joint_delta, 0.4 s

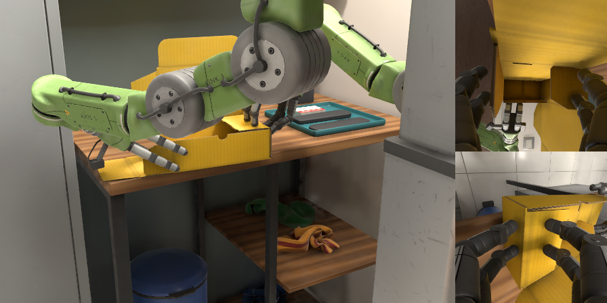R joints -6 -16 57 75 81 -130 -26, 479 -14 874, 8 56 -83, -4 83 56, 31, tips 18 -23 146, 18 24 147, -18 23 147, -18 -24 147. L joints 30 -3 57 37 109 -140 -139, 501 213 839, 11 -83 -55, 99 13 0, 110, tips 19 65 148, 18 -62 149, -18 -62 149, -18 64 149. Torso joints 665. Base. Camera -495 560 1183, 85 -43 -32, -45 -89 -1

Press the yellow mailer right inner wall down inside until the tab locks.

R499500497502497502496497t500500500i500498499m500500500r500504500 L499501500500500499499513t500504498i500492497m500492498r500509496 B500500500
